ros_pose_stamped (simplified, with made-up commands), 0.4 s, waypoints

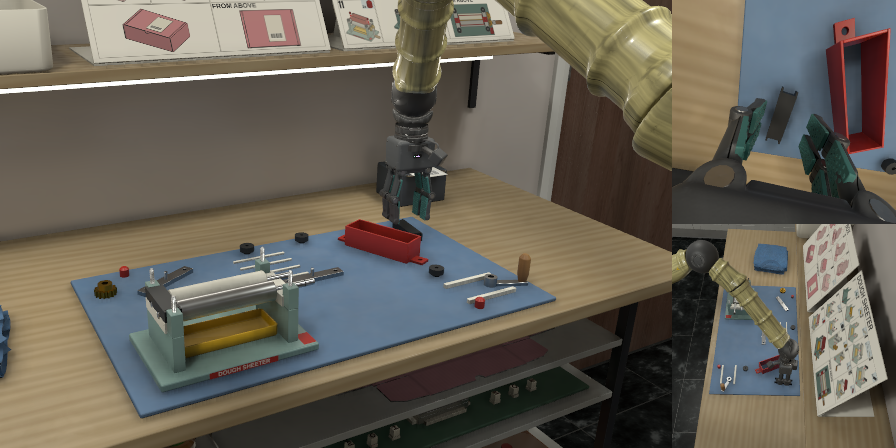R 112 -1041 59, 1 2 -100, 99 13 1, 55. Base. Camera 653 220 562, -28 -89 -37, -96 29 3
pose: {position: {x: 0.1122, y: -1.0406, z: 0.0585}, orientation: {x: -0.661, y: -0.751, z: -0.008, w: 0.003}}
gripper: {position: 0.0551}
base: {forward: 0.0000, left: 0.0000, turn_left: 0.000}

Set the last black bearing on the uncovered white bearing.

pose: {position: {x: 0.1051, y: -1.0450, z: 0.0496}, orientation: {x: -0.672, y: -0.740, z: -0.004, w: 0.003}}
base: {forward: -0.0001, left: -0.0001, turn_left: 0.000}
